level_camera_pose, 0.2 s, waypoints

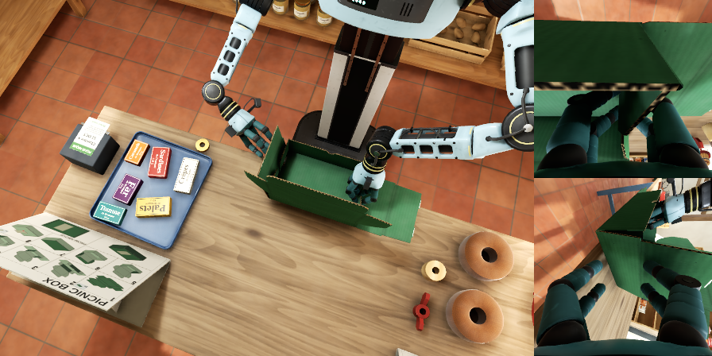R -38 1039 479, 68 38 -63, 28 -93 -26, 52, tips 19 -34 132, 19 34 131, -19 34 131, -19 -34 131. L 234 1076 335, -11 94 -33, 94 -1 -33, 0, tips 18 5 130, 19 -8 130, -19 -6 130, -19 8 132. Base. Camera 1960, -3 94 35, 100 3 0
R490760370568538437528407474052t500500500i500500500m500500500r500500500 L559769334489594467594499467000t500500500i500500500m500500500r500500500 B500500500

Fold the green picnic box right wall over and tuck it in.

R495756365577545454538411477054i500502500 L559771334489594466594499467000t500485493i500521489m501518490r500475486
